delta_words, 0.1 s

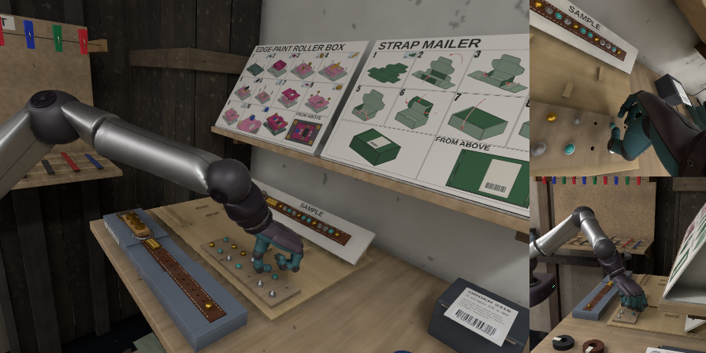R 54 371 534, 0 100 0, 94 0 33, 10, tips 18 29 106, 18 65 108, 6 43 74, -10 40 66, -21 39 59. Base. Camera 402, 2 30 95, 100 -8 0

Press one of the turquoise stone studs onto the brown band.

R right 1 down 5 away 1 tipaway 0 open 1t500500500i500501500m500500500r500500500l500500500 B500500500
